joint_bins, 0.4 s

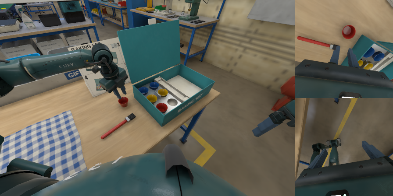R joints 62 81 -46 130 -83 105 -132, 321 -329 204, 1 0 -100, 0 -100 0, 110. L joints 85 55 -86 108 -94 81 -64, 463 218 129, 11 -12 -99, 88 -44 16, 25. Torso joints 373. Base. Head 12 46. Camera 108 16 502, 68 14 -72, 20 -98 0

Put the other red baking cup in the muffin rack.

128 128 128 128 128 128 128 255 111 139 124 113 118 103 64 58 128 128 128 128 128 128
